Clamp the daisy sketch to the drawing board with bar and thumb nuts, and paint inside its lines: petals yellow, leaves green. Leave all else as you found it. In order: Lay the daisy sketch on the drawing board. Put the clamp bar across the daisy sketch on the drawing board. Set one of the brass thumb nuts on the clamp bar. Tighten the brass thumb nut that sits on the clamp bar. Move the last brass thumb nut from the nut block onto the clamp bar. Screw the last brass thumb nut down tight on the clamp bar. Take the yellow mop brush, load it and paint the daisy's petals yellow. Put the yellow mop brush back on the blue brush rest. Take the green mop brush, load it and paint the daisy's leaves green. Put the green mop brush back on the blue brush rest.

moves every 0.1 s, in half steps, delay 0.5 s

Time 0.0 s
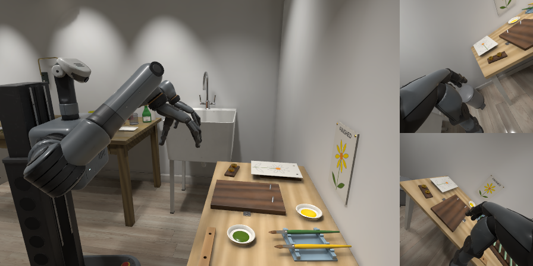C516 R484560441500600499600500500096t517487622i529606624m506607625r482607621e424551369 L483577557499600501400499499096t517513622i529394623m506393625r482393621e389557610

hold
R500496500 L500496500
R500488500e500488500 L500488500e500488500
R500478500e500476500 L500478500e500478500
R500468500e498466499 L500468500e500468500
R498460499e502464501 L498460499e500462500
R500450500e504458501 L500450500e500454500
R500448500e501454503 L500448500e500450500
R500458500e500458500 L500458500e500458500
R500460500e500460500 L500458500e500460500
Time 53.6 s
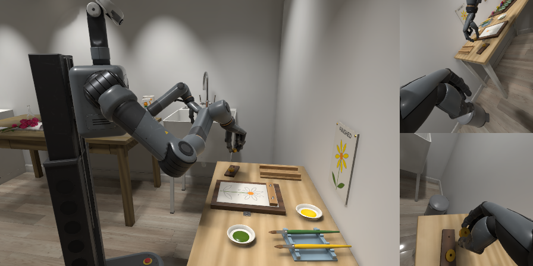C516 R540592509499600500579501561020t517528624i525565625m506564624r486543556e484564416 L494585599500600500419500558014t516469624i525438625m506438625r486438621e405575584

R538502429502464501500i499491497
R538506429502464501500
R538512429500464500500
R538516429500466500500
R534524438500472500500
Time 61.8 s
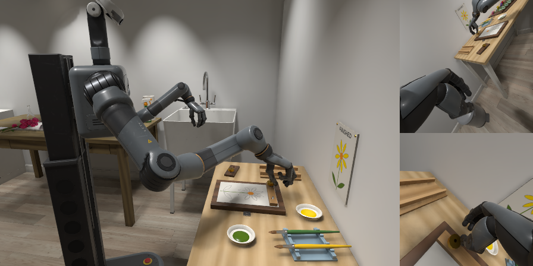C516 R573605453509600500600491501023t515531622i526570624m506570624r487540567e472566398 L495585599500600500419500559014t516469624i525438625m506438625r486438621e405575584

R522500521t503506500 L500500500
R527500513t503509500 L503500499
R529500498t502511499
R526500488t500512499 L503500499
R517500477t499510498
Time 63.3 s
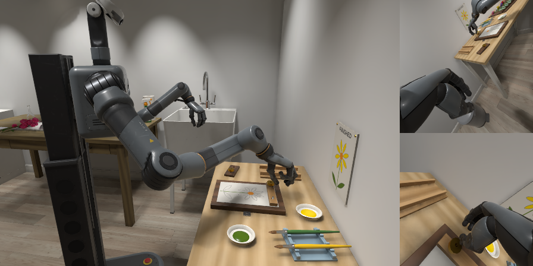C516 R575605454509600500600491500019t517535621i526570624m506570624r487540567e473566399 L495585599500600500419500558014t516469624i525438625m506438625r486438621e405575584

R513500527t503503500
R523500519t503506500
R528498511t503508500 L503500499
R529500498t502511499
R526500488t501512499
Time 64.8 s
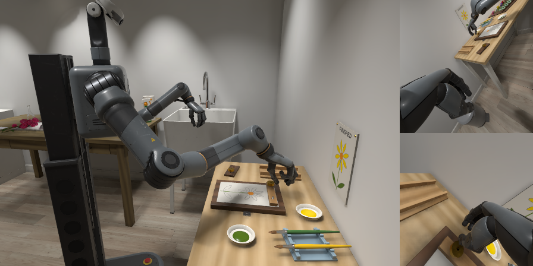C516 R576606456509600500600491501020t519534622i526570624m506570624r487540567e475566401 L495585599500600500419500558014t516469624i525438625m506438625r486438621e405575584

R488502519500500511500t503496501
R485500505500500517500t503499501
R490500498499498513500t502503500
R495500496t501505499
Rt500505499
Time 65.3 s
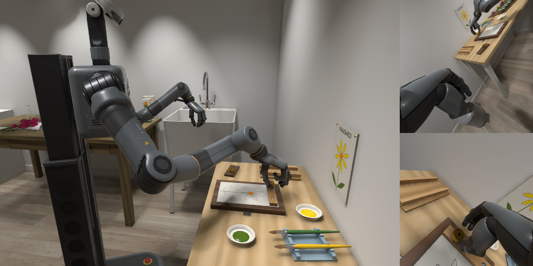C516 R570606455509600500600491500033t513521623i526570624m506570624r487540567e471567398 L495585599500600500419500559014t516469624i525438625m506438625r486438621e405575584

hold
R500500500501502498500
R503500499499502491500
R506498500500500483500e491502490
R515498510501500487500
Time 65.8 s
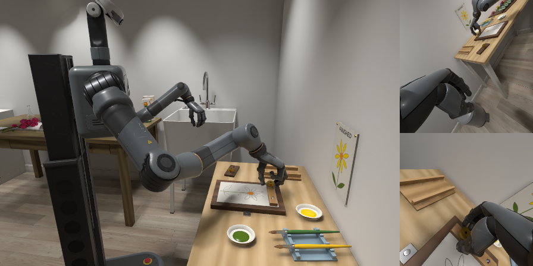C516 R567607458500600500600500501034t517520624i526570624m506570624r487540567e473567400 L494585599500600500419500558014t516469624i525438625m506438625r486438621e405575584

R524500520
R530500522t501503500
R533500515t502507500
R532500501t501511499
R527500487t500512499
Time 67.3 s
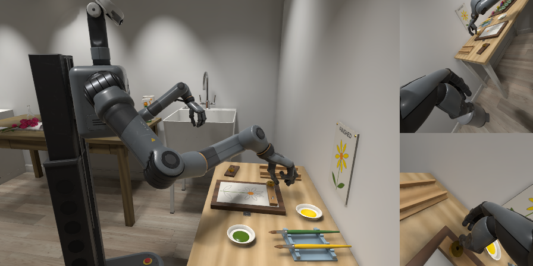C516 R576606456509600500600491500021t518533622i526570624m506570624r487540567e475566401 L495585599500600500419500558014t516469624i525438625m506438625r486438621e405575584

R506500530t503500500
R513500527t503504500
R521500519t503506500
R528500511t503509500 L503500499
R530500501t502511499
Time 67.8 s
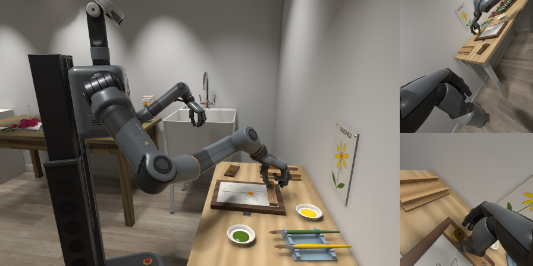C516 R570606456509600500600491500035t514519623i526570624m506570624r487540567e472567399 L495585599500600500419500559014t516469624i525438625m506438625r486438621e405575584

R528500489t500513499
R517500477t499511498
R510498469t497507499e500490483
R510500468e500488483 L501498498
R513500471t496499500
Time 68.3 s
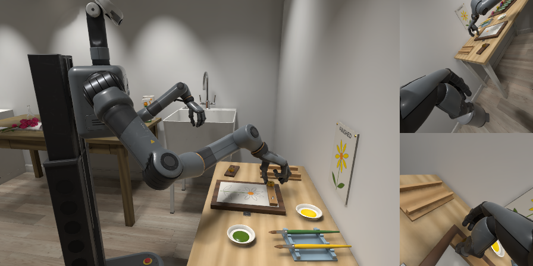C516 R573606462508600500600492501039t518515624i526570624m506570624r487540567e475567404 L494585599500600500419500558014t516469624i525438625m506438625r486438621e405575584

R501500470t498496500
R482500474t499494500 L499502502
R467500479t500495501 L497500501
R461498489
R461500502
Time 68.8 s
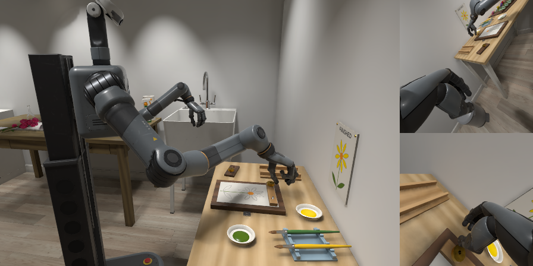C516 R578606456508600500600492500024t518530623i526570624m506570624r487540567e477565402 L495585599500600500419500558014t516469624i525438625m506438625r486438621e405575584

R466502517
R478502530500500511500
R489502534500500517500
R498502523499500513500
R499502508
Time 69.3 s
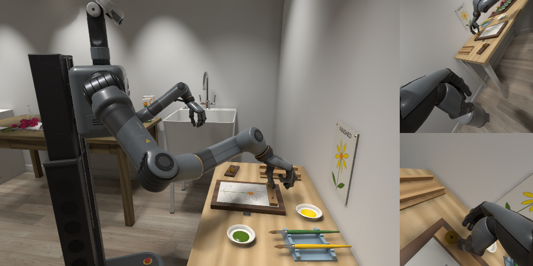C516 R572606451509600500600491501031t516523624i526570624m506570624r487540567e471566396 L494585599500600500419500558014t516469624i525438625m506438625r486438621e405575584

hold
hold
hold
hold
R500500500500470500500t500498500i500502500m500502500
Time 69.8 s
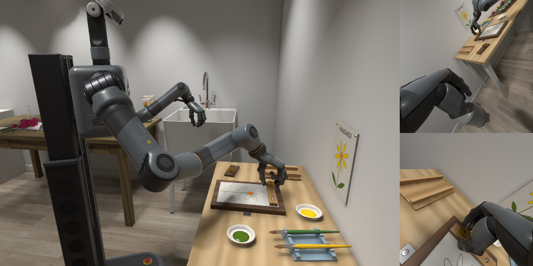C516 R567607458500600500600500500031t517523624i526570624m506570624r487540567e473566400 L495585599500600500419500558014t516469624i525438625m506438625r486438621e405575584

R497500501500436500500
R498500499500414500500
R499498497502404501500
R501498498503402499500
R503498499503406499500
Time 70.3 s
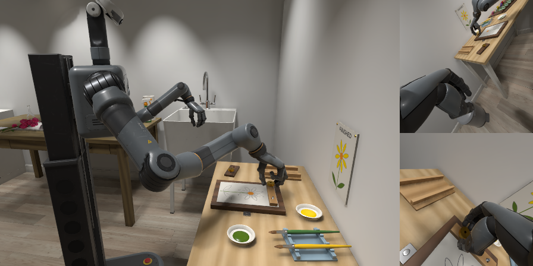C516 R567607458500600500600500503031t517523624i526570624m506570624r487540567e473565398 L494585599500600500419500558014t516469624i525438625m506438625r486438621e405575584

R503498499502406501500
R500496500502402501500t500502500m500499500
R499496502503400499500t500506500i500496500m500496500
R501496503503398499500
R501498503500406500500t500505500i500496500m500496500
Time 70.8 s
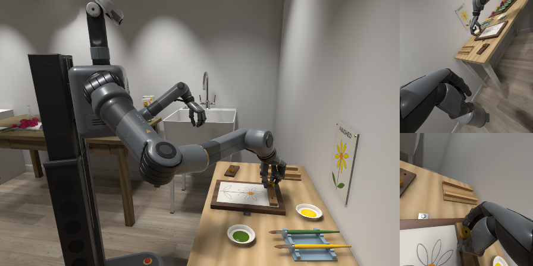C516 R567607457500600499565501576034t516522624i526572624m506572624r487540567e479553391 L495585599500600500419500558014t516469624i525438625m506438625r486438621e405575584

R501498503500420500500t500504500i500496500m500496500
R499498502499466502500t500499500i500496500m500496500
R497498501499524502500i500496500m500496500
R496500499497564501500i500496500m500495500
R497500497500582500500i500496500
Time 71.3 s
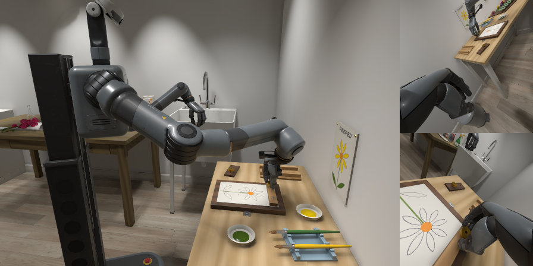C516 R567607457501600500479500598026t517527624i526569624m506569624r487540567e495545410 L495585599500600500419500558014t516469624i525438625m506438625r486438621e405575584

R499500497500592500500t501506499i500499500m500498499e441520407
R501500498500594500500t501514496i500496498m500494497r500500497
R499502497500594500500t502520494i499492497m500490495
R499502497500592500500t502520494i499490497m500489495r500500497
R501500498500592500500r500500497
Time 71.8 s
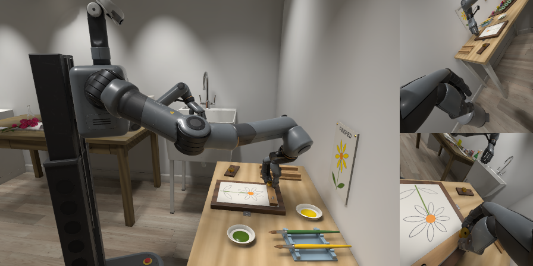C516 R567607457500600499478501598023t516525624i525564625m506564625r487540567e494546408 L495585599500600500419500558014t516469624i525438625m506438625r486438621e405575584

R500500500500594500500t502517495r500500497e465544502
R500500500501586498500r500500497
R501500498499574497500r500500497
R499500497498548499500
R499500497r500501497
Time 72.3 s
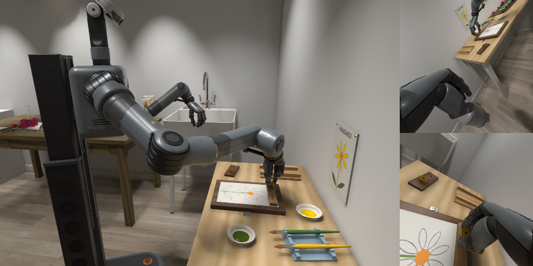C516 R567607458499600499566501575018t517530623i525564624m506565625r487540563e478552389 L494585599500600500419500558014t516469624i525438625m506438625r486438621e405575584

Rt501516495i499491497
Rt501518495i499490497
R499500497498502499500r500501499
R499500497497532501500r500502499
R499502497499570502500
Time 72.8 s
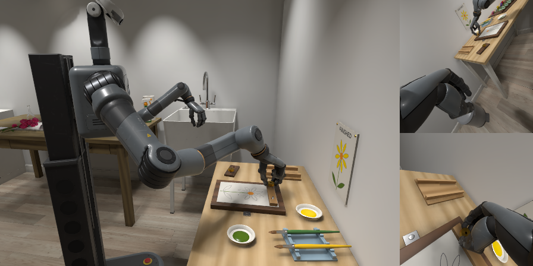C516 R567607458500600500597500523018t517530623i525564624m506565625r487540559e474561394 L495585599500600500419500558014t516469624i525438625m506438625r486438621e405575584

R499500497499564502500
R499500497497530501500
hold
R497500497498502499500
hold
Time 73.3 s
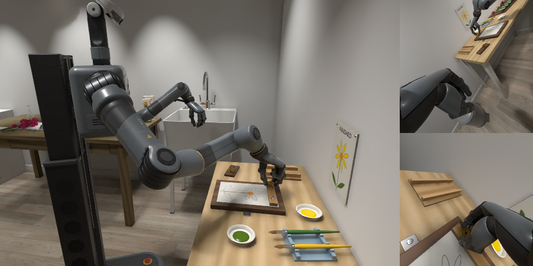C516 R567607458500600500600500505018t516530623i525563624m506565625r486543556e475564399 L495585599500600500419500558014t516469624i525438625m506438625r486438621e405575584

hold
R499502497499542502500
R499502497499578502500t503517494m500487495e522516566
R497500497497560501500
hold
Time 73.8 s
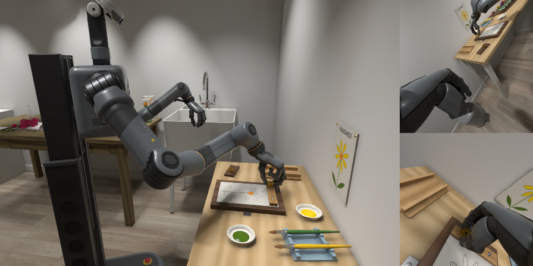C516 R567607458501600500599499483018t516530623i525563624m506566625r486543556e475566402 L495585599500600500419500558014t516469624i525438625m506438625r486438621e405575584

hold
hold
R499500497499544502500
R498500499499580502500
R496500500497558503500t501518494m500489496
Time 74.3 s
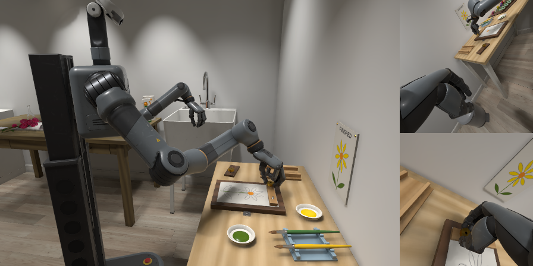C516 R568607458501600500585500448018t516530623i525563624m506565625r486543556e478568411 L495585599500600500419500558014t516469624i525438625m506438625r486438621e405575584

R496500500497520503500
R494500498499504502500
R494500498
Rt501514496i499493498m500491497
Rt500505499i500498499m500497499
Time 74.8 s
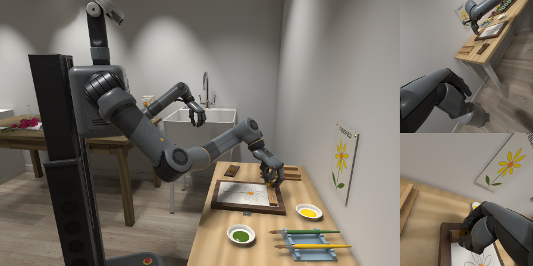C516 R568607458501600500562500422018t517530623i525563624m506565625r486543556e481569422 L495585599500600500419500558014t516469624i525438625m506438625r486438621e405575584

Rt500499500i500501500m500501500
Rt500499500i500501500m500501500
Rt500498500i500501500m500501500
Rt500498500i500502500m500502500
Rt500494500i501506500m500506500r500499502
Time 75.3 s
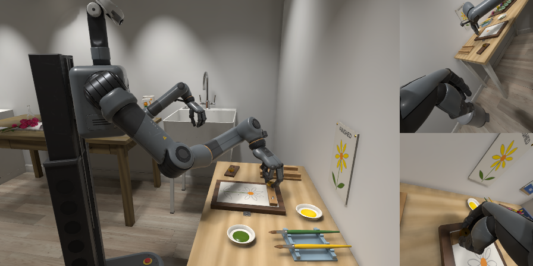C516 R568607458501600500559500419018t517529623i525563625m506565625r486543556e482568423 L495585599500600500419500558014t516469624i525438625m506438625r486438621e405575584

Rt500494500i501507500m500506499r500499505
Rm500504499r500499505
Ri500502500r500499505
R500500500500496500500r500499505
R500500500500474500500r500499504
R500500500500448500500r500499503e485500443
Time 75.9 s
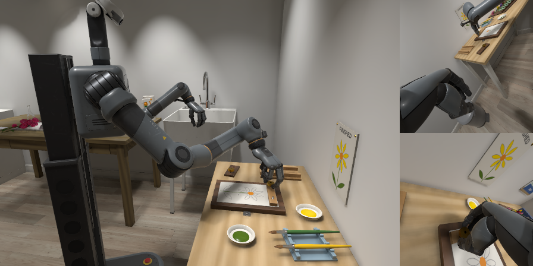C516 R567607458500600500559500419030t517524623i526569625m506571625r486542557e481569423 L495585599500600500419500558014t516469624i525438625m506438625r486438621e405575584

R499500497503426499500
R499500497503414499500
R499498497500410500500
R498498499500410500500e482470423
R498498499503410499500
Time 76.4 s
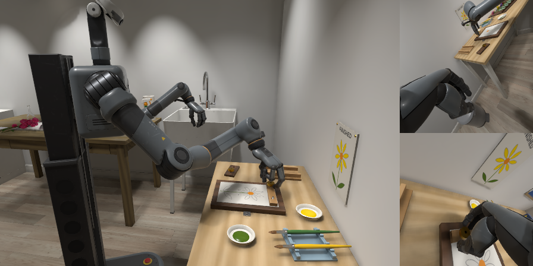C516 R567607458500600499574500433036t517521623i526573625m506573624r487541566e480569417 L495585599500600499419500558014t516469624i525438625m506438625r486438621e405575584

R500498500503410499500t500502500i500497500m500498500
R501498498503410499500t500504500i500495500m500496500
R501498498502412501500i500495500m500496500
R501498498502420501500t500503500i500495500m500496500
R503496499503440499500t500503500i500495500m500496500
